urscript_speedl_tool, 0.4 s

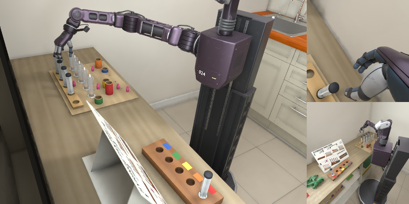R -390 531 1131, 1 100 -1, -62 0 -78, 40, tips 12 13 105, 20 65 105, 5 66 105, -9 34 56, -18 33 50. Base. Camera 765, 3 56 83, 100 -6 0

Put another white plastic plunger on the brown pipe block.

speedl(in_tool([-0.001, 0.001, 0.080, 0.00, 0.00, 0.00]), a=5)
rq_move(128)
set_thumb([0.000, 0.000, 0.000])
set_index([0.000, 0.000, 0.000])
set_middle([0.000, 0.000, 0.000])
set_ring([0.000, 0.000, 0.000])
set_little([0.000, 0.000, 0.000])
set_base([0.000, 0.000, 0.000])
